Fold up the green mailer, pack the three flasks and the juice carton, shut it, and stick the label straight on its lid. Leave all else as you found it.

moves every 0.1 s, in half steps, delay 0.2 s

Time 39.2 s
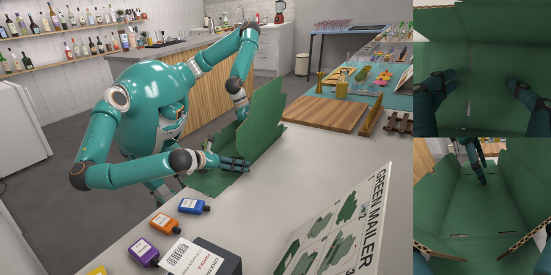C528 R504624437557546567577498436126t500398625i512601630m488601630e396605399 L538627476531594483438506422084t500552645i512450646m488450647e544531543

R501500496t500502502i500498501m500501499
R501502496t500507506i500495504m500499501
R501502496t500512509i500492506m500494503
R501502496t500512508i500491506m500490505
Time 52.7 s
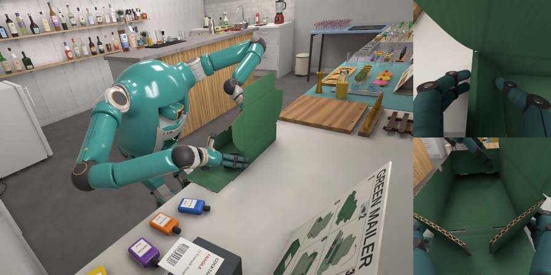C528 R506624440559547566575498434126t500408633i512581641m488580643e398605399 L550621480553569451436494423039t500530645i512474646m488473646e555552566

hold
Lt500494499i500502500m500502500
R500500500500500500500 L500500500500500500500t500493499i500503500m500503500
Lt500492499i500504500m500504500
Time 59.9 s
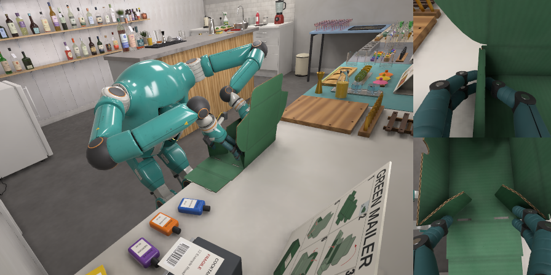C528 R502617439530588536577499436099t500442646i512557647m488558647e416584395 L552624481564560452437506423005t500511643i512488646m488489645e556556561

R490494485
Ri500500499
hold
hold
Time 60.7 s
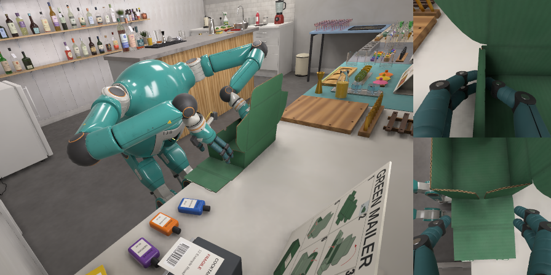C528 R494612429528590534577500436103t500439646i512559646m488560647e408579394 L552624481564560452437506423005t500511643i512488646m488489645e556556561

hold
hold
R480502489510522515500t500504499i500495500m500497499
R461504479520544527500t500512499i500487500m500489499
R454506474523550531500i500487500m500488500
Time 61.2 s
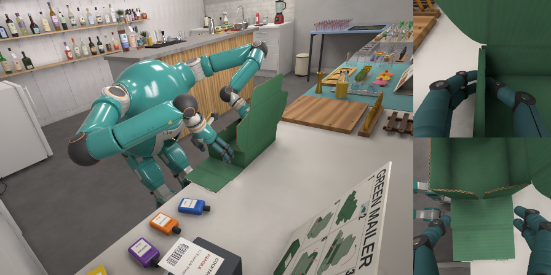C528 R495612429528590534577500436103t500439646i512560646m488560647e408579394 L552624481564560452437506423005t500511643i512488646m488489645e556556561

R454506474525552531500t500508500i500487500m500487500
R452506473525554531500t500505500i500494500m500494500
R450510473524554527500t500504500i500495500m500495500
R446516473521556519500t500506500i500497500m500495500
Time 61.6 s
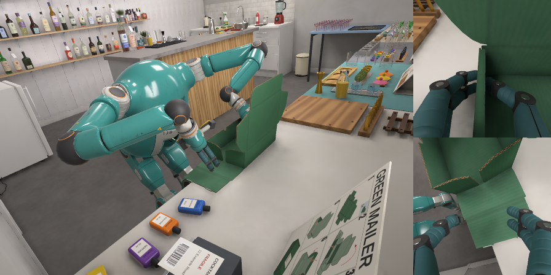C528 R484613424522589541541530414077t500451645i512545646m488546646e397576393 L552624481564560452437506423005t500511643i512488646m488489645e556556561

R441522472520560513500t500497500m500497500
R439528472517562506500t500502500i500493500m500493500e393440530
R439530472512562500500t500504500i500499500m500498500
R440532474512564498500t500507500i500497500m500497500
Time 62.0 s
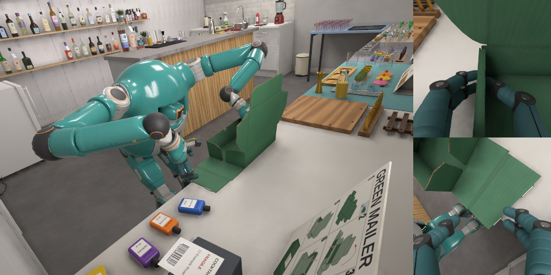C528 R473616419528585545502546411070t500455645i512541646m488542646e383572395 L552624481564560452437506423005t500511643i512488646m488489645e556556561

R442536476512564496500t500503500i500502500m500501500
R455550480511560494500
R470566488513556492500
R485576496513550490500
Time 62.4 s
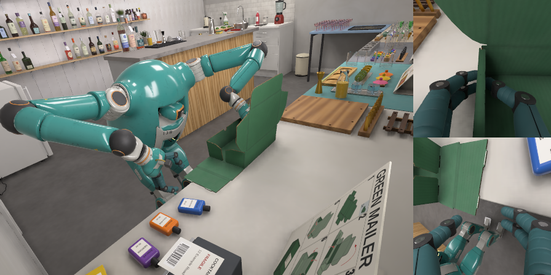C528 R459625412550580532457555428063t500459645i512539646m488539646e361549408 L552624481564560452437506423005t500511644i512488646m488489645e556556561

R501578504511542490500
R520560515509524491500
R534532525505508491500
R534490525503502495500
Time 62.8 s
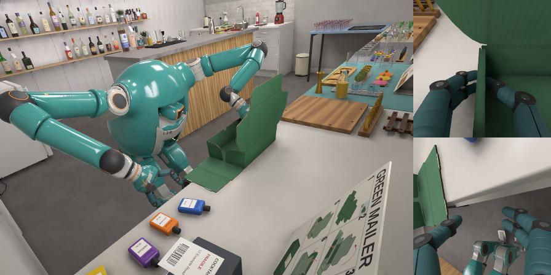C528 R456639412564575520441564450064t500458645i512540646m488540646e361550408 L552624481564560452437506423005t500511644i512488646m488489645e556556561

R527450522502500498500
R527422520501498496500
R531414516503496495500
R540418514502492498500t500497500
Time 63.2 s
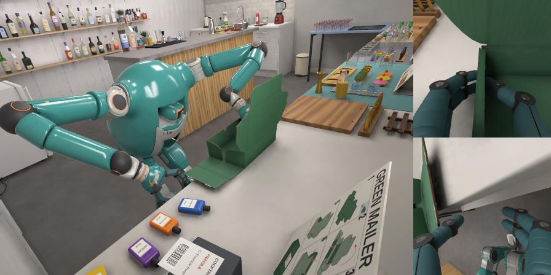C528 R462638417568571520442568455061t500461645i512540646m488540646e362555406 L552624481564560452437506423005t500510643i512488646m488489645e556556561

R555424516501490496500
R567434519501492494500
R574444522501494492500
R580456525500500488500
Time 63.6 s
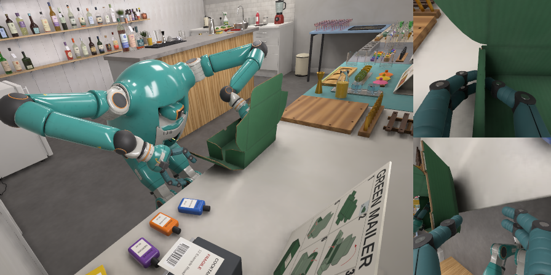C528 R471620421569568525447571453064t500459645i512540646m488540646e363552407 L552624481564560452437506423005t500510644i512488646m488489645e556556561

R585470528500504484500e558564465
R589482528498506484500t500498501e570568468 Le503514495
R589490530494506487500e583596472
R570498522493504491500e577640489
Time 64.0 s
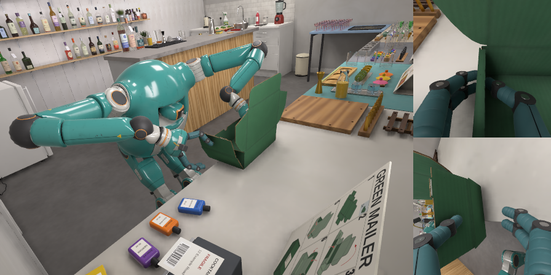C528 R488610426574562525454575453064t500459645i512540646m488540646e372566399 L552624481564560452437506423005t500510644i512488646m488489645e556556561

R544504510493506495500e557642506 Le501506492
R531506504493508497500e549606515
R531506508492506499500t500499500e553578517
R534506509492504499500e555564516
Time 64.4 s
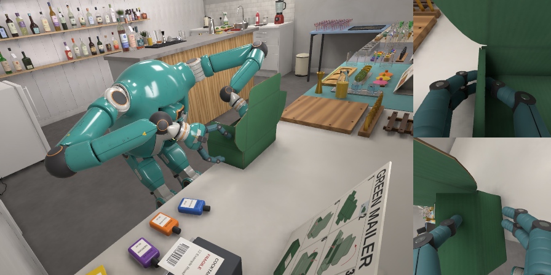C528 R503609431580557520458576451065t500458646i512540646m488540646e388592396 L552624481564560452437506423005t500511644i512488646m488489645e556556561

R542512514482506505500e581572527
R553520521469512510500e617576542
R548516521469512510500e609552539
R524510513483506507500e557520520
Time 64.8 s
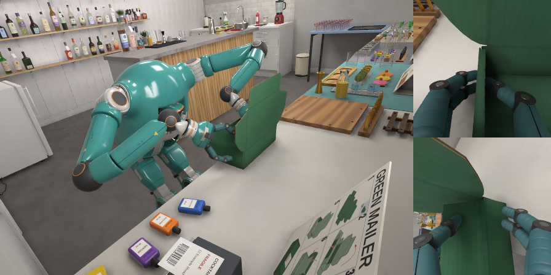C528 R512610433580559509454570445065t500457646i512540646m488540646e409613403 L552624481564560452437506423005t500510644i512488646m488489645e556555561

Rt500501499
Rt500502499i500498500
Rt500506499i500495500m500495500
R503510504495498505500t500506500e508500503 Lt500488494i500512495m500510496
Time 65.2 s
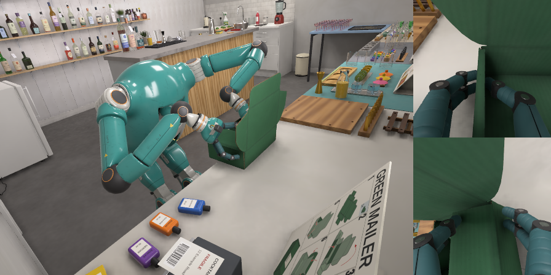C528 R516611435578563499449562440067t500457645i512540646m488543646e416615406 L552624481565560453437506422005t500510643i512488646m488489645e556555561

R503516504486496512500e525504508 Lt500485492i500515494m500513495
R503520506481496519500t500505500i500497500m500494500e536508513 Lt500484491i500517493m500514494
R501522508481496521500t500506500i500497500m500493501e541508518 Lt500484492
R501522508477498520500i500497500e540500514
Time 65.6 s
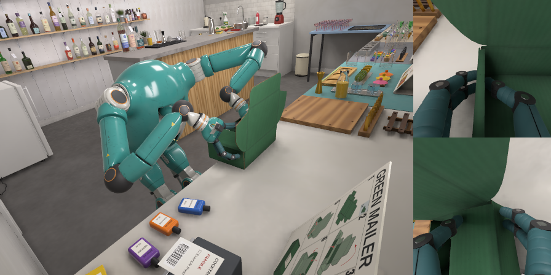C528 R516612435576565496447557437061t500460645i512536646m488541646e418616407 L552624481565560453437506422004t500510643i512488646m488489645e556555561

R501530506466502519500t500506500i500497500m500494500
R499528504462502516500t500506499i500496499m500493499
R498520502469502510500t500506499m500494499
R498516500477502507500i500496500m500494500
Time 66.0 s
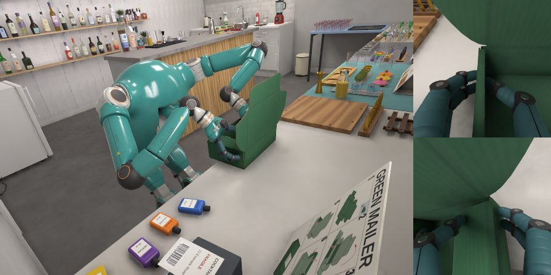C528 R516617436566573482440536429054t500464645i512533646m488537647e428615410 L552624481564560453437506422004t500510643i512488646m488489645e556555561

R498516498479502507500t500505500
R497514496479500507500i500497500m500496500
R497510496483500507500t500505500i500497500m500496500
R497508494487500506500i500496500m500496500
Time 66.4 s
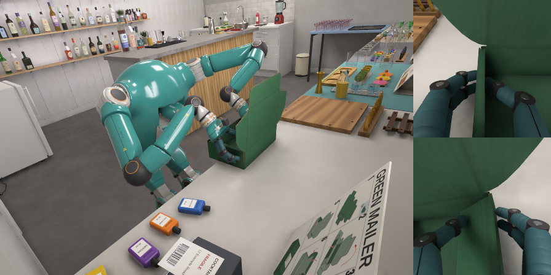C528 R516619436561571466437518425045t500468645i512529646m488531646e432613411 L552624481564560453437506422004t500510643i512488646m488489645e556555561

R497508492486498504500t500505500m500496500
R497508490484500504500t500505499i500497500
R497506490486500504500t500506499i500497500m500497500
R499506490486500504500t500506499i500497500m500497500
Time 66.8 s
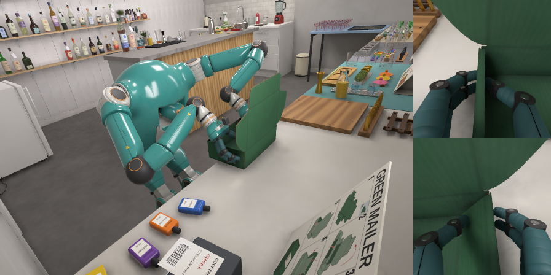C528 R515621435559568457437506423038t500471645i512525646m488527646e434612411 L552624481564560453437506422004t500510643i512488646m488489645e556555561

R497506490486500504500t500506499e503488495
R499504492490500501500t500506499i500498500m500498500
Rt500507498i500497499m500497499
Rt500508498i500496499m500496499
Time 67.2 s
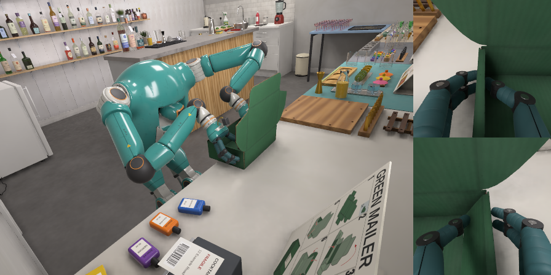C528 R515621434558565450437497423033t500473645i512522646m488524646e435610410 L552624481564560453437506422004t500510643i512489646m488489645e556555561

R502502498t500509498i500496499m500496499 L502502498500500500500
Rt500509498i500496499m500496499
Rt500508498i500495499m500496499 L502502500
R500500500t500508498i500493498m500495499
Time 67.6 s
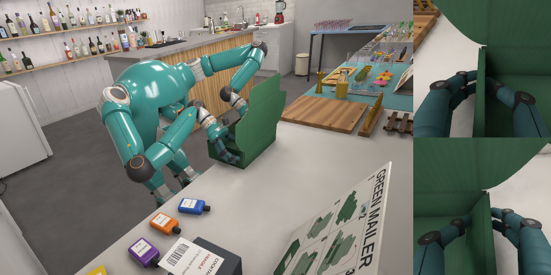C528 R515621433558564449437496423025t500477644i512519645m488520645e435610410 L552624481564561453437506423004t500510643i512489645m488490645e556555561

Rt500508498i500492498m500495499
Rt500509498i500491498m500494499
Rt500509497i500490497m500493498
Rt500509497i500489497m500492498
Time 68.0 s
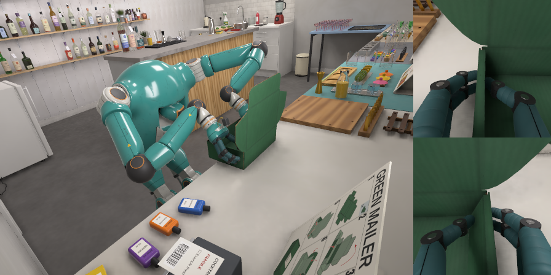C528 R515621433557564449436496423021t500480644i512518645m488518645e435610410 L552624481564560453437506422004t500510643i512489646m488490645e556555561

R500500500t500510497i500488497m500491498 L500504500
R496500499t500511496i500487496m500491497 L500512502497500496500
R494500499498498502500t500512496m500491497 L501516504
Rt500514495i500487495m500490497 L501514504
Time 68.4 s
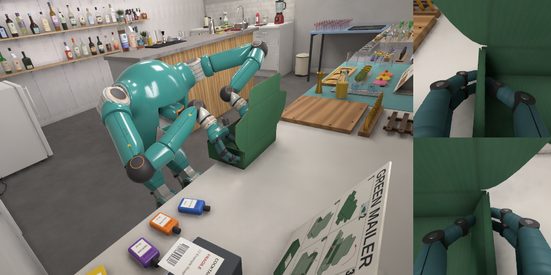C528 R515621433557564449437496423017t500482644i512517646m488517645e435610410 L552624481564560453437506422004t500510643i512489646m488490645e556555561

R500500498t500516494i500486495 L503508506499500496500
R500498498t500517493i500485494m500490496 L503502506
Rt500518493i500484494m500489496 L503498504
R500498500m500488496 L503498504
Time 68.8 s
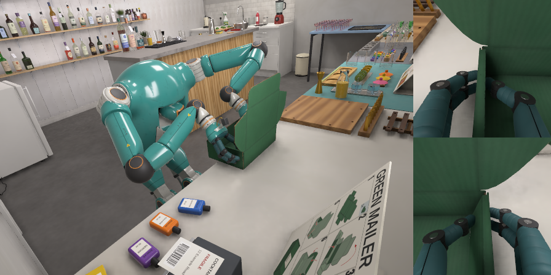C528 R514621433557564450437495422016t500482644i512515646m488515645e434610410 L552624481564560452437506423004t500510644i512489646m488490645e556556561

R500498500t500519492i500484494 L503498504
hold
R500500498
hold
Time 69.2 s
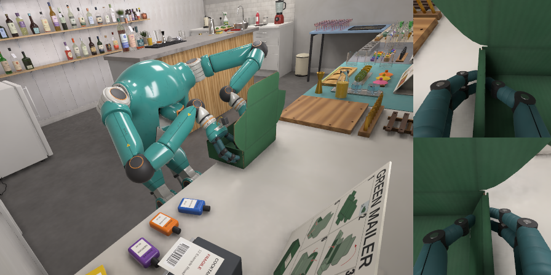C528 R514621433557564450437495422015t500482644i512515646m488514645e435610410 L552623481565559452437506423004t500510644i512489646m488490645e556556561

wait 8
R500498498
hold
R498498498
hold
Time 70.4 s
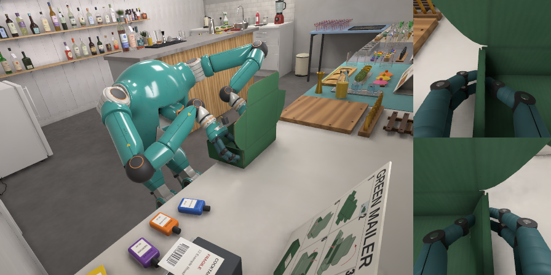C528 R514620433558564450437495422015t500482644i512515646m488514646e435610410 L552623482565558452437506422004t500510644i512489646m488490645e556556561

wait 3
R500500498
R500498498
hold
Rt500520491i500484493m500488494
hold
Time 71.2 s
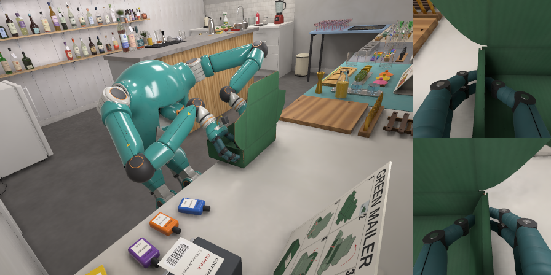C528 R514620433558564450437495422015t500482645i512515646m488514646e435609410 L552623482565558452437506423004t500510644i512489646m488490645e556556561

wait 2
Rt500510496i500492497m500494498
Rt500499500i500499500m500500501
Rt500499500i500501500m500501500
Rt500498500i500503500m500503500
Rt500498500i500504500m500504500
Rt500494499i500509500m500509500
Rt500494500i500509501m500509501
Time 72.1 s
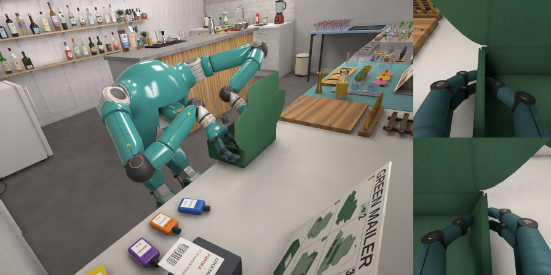C528 R514620433557564449437495422022t500477645i512516646m488516646e435609410 L552623482565558452437506422004t500510644i512489646m488490645e556556561

Rt500494500m500508501
R500500500t500496501
Rt500497500i500502500
R500506502503500504500t500499500
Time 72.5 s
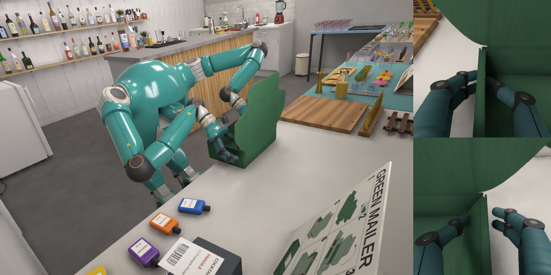C528 R514620433557564449437495422038t500470645i512525646m488525646e435609410 L552623482565559452437507422004t500510644i512489646m488490645e556556561

R501516506510500513500
R501522508517502520500t500501500
R501524508517502522500t500502500
R501518508512502516500t500503500e513498506 L500500500
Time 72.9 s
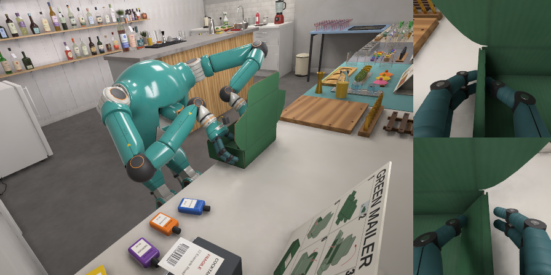C528 R514622434553571453437495422042t500467645i512527646m488526647e437610411 L552623482565559452437507422004t500510644i512489646m488490645e556556561

hold
R500502500502500502500t500503500
hold
hold
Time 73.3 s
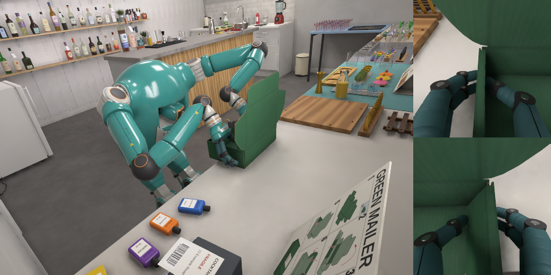C528 R514625435546578458437495423040t500469645i512527646m488526647e439610412 L552623482565559452437507422004t500510644i512489646m488490645e556556561

Rt500502500 Lt500489495i500511496m500508497
Rt500501500i500495500m500495500 Lt500488494
R497500496t500499500 Lt500489495
Rt500499500m500495500 Lm500508497
R497500496i500495500m500495500
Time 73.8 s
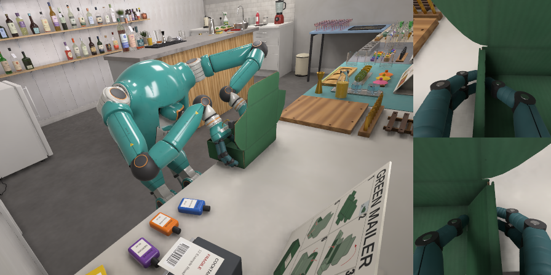C528 R514625435545579458437495422038t500470646i512526646m488526647e438610412 L552623482565559452437507422004t500511644i512489646m488490645e556556561

R497500494i500495500m500495500
R497500494m500495500
R497500496i500495500m500495500
R497500496t500501500i500495500m500495500
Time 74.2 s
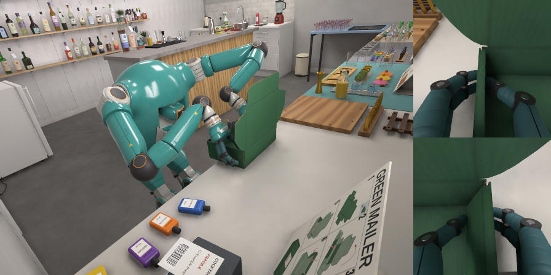C528 R513625434545579458437495422034t500468646i512520646m488519647e438610412 L552623482565559452437507422004t500511644i512489646m488490645e556556561

R497500496i500495500m500495500
Ri500495500m500495500
Ri500495500m500495500
Ri500499500m500497500
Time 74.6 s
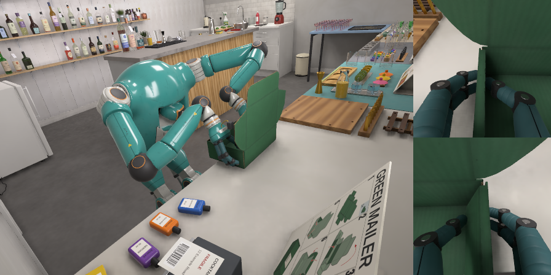C528 R513625434545579458437495422030t500467646i512514646m488514647e437610411 L552623482565558452437507422004t500511644i512489646m488490645e556556561

Rt500510498i500495498m500494498
Rt500519495i500489495m500489495 Lt500486493i500513495m500510496
Rt500525491i500484492m500484491 Lt500484492i500514494m500511495
R500500500t500521493m500484492 Lt500489495i500511496m500508497
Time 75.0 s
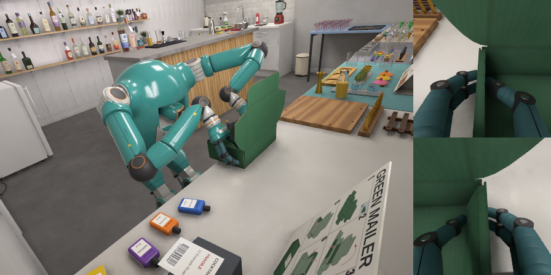C528 R513625433545579458437495423026t500468646i512512647m488511647e437610411 L552623482565558452437507422004t500511644i512489646m488490646e556556561

Rt500522493i500483493m500482492
R498498502
R498498502t500518494 Li500511495
Ri500485493 Lt500487493i500513494m500510495
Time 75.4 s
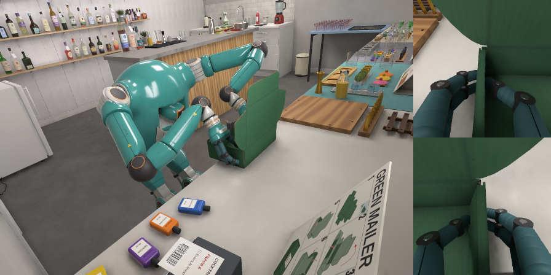C528 R513625433545579458437495423017t500475644i512509645m488508645e437610411 L552623482565558452437507422004t500511644i512489646m488490646e556556561

Lt500485492i500515493m500512494
Rt500516494i500485494m500484493 Lt500483491i500516493m500513494
Ri500485494
Ri500486494m500485493 Li500517493m500514494
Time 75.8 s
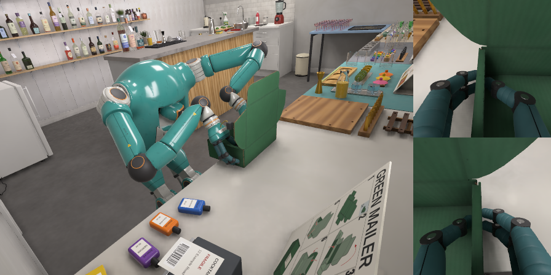C528 R512625433545579458437495423007t500480643i512505644m488504645e436610411 L552623482566558452437507422004t500510643i512489646m488489645e556556562

hold
R503498506507500495500
R503498506512500488500
R503498506516500486500
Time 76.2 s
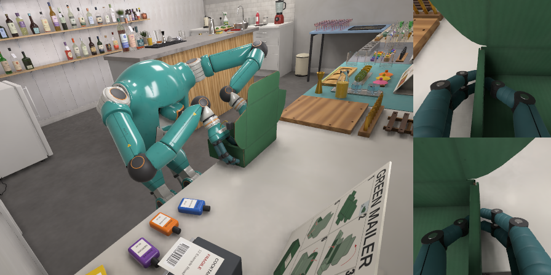C528 R512625433545579458437495423004t500482643i512503644m488502645e436610411 L552623482566558452438507422004t500510643i512488646m488489645e556556562

R505498505516500486500
R505498507516498486500
R505498507516498488500
R505498507511500490500
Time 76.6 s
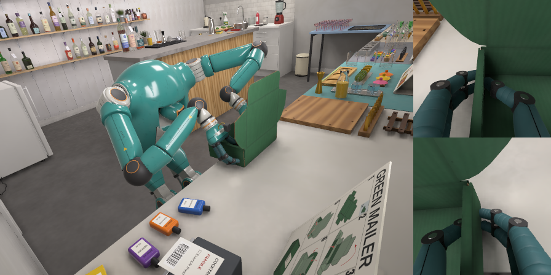C528 R512625433551579465436508424004t500481643i512502644m488503645e432613410 L553623482566558453438507422004t500509643i512488646m488489646e556556562

Rt500515494i500489495m500483492
hold
hold
R505496507495498505500 L495500497
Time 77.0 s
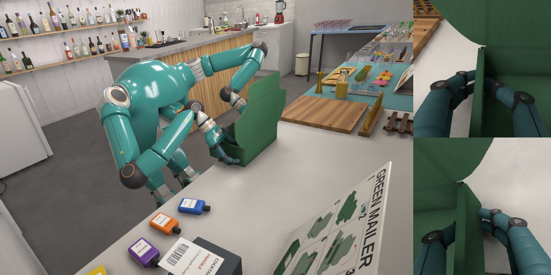C528 R512625433555578470436516425004t500481644i512501644m488504645e428616410 L553623482566558453438507422004t500509643i512488646m488489646e556556562

R505496507486498512500e532478499 L498500498t500485492i500518491m500515493
R505496507484500512500e536474501 L500500500
R503498506484500512500 L500500500
R501498504482500515500
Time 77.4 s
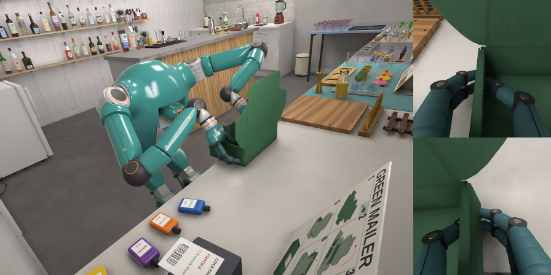C528 R512625433551579465436507423004t500481644i512502644m488503645e432613410 L553623483566558453438507422003t500509643i512488646m488489646e556556562

R500498502482500517500
R502498502482498515500e531466502
R500498502484498514500e527448492
R500498500489500510500i500486493m500486492
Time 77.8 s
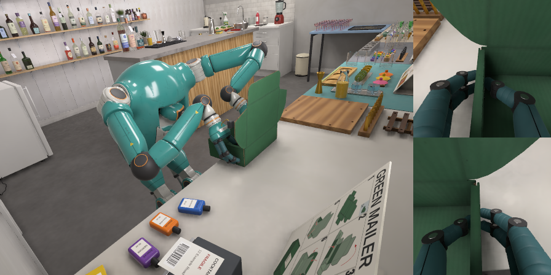C528 R512624434541578453437487424004t500481644i512503645m488501645e440607411 L553623483566558452438507422003t500510643i512488646m488489645e556556563

R500500500
L500500500500500500500
hold
B501500500
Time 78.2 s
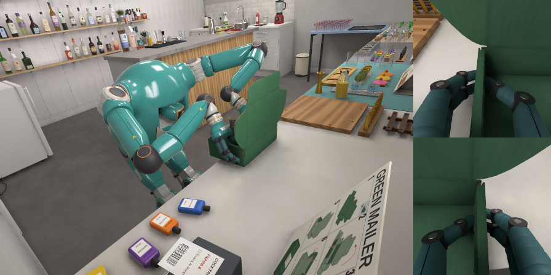C528 R512624434538577449437481425004t500481644i512503645m488501645e442602411 L553623483566559452438507422003t500510643i512489646m488489645e556556563

B510499501
B523498502
B534497503
B534497504
B523498503
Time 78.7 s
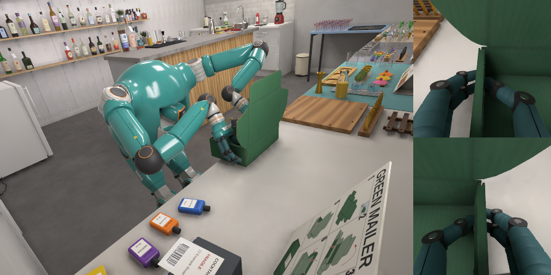C528 R515624431538577449437481424004t500481644i512503645m488501645e446603408 L556623481566558452438507422004t500510643i512489646m488489645e559556560

Rt500514494i500485491
hold
hold
hold
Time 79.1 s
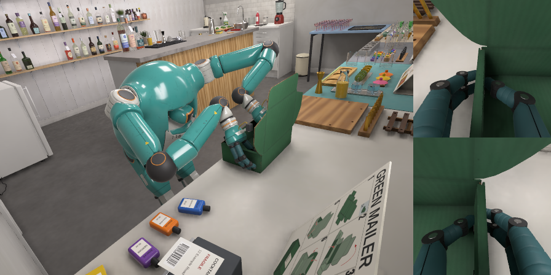C528 R524625423538578450438481424004t500481644i512503645m488501645e455603400 L565623473566559454439507421003t500510643i512489646m488489645e566555554

hold
hold
hold
R498500500495498493500t500513495i500486492m500488493 L500502502500502500500t500486493i500516493m500513494
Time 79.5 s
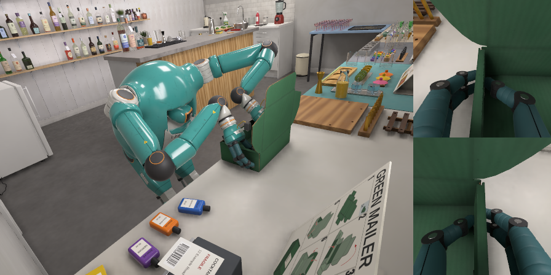C528 R524624424538578450438481424004t500481644i512503645m488501645e454603401 L564623474566559453438507421003t500510643i512489646m488489645e566555554

R498500500490496485500t500511496i500487493m500490494 L503502504500504500500t500488494i500515493m500511495
R496502503488496484500t500509497i500489494m500491495 L503506504t500490495i500514494m500510496
R496502503488498486500t500508497i500490495m500492496 L500512502t500490496i500513495m500509497
R498506500490498489500m500493497 L500518502t500491496i500512495m500508497
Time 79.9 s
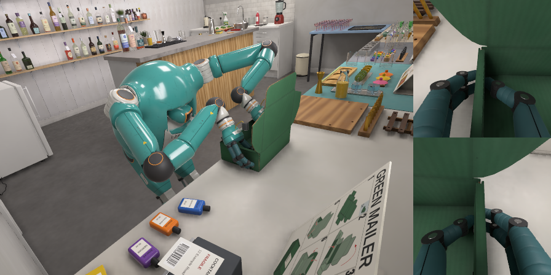C528 R523624424545572447438482424004t500481644i512503645m488501644e452604400 L564623474565559452437506422004t500510644i512489646m488490645e566556555

R500512500490496489500t500503499i500494497m500497499 L502524502i500511495
R502514502488498490500t500504499 L503528504i500510496m500507497
R500522502489498492500t500506498i500492496m500496498e493520505 L503532504
R500524502487498494500t500509497i500493497m500495497e491526507 L503534504501502496500i500509497
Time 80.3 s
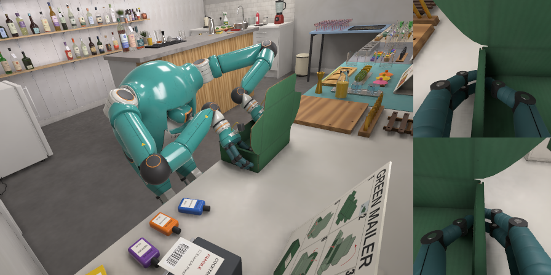C528 R523625424550566444438482424006t500479644i512504645m488501645e450605400 L564624474565560453437506422004t500511644i512489646m488490645e566556555

R500524502487498496500e495526509 L503532504503502493500
R500524502485498496500t500510497i500491497m500493497e497518507 L503530504503500492500
R500524502483498496500 L503530504503500490500t500492497
R500524500483498496500 L505528503503502490500
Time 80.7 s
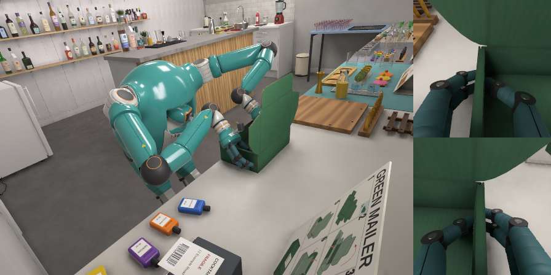C528 R523625424549566443438481424005t500480644i512504646m488501645e451607401 L564624474565560454437508423004t500510643i512488646m488489645e566556554

R500524500485500496500i500491496 L505530503503500490500
hold
R502524500487500494500
L505528503499500494500
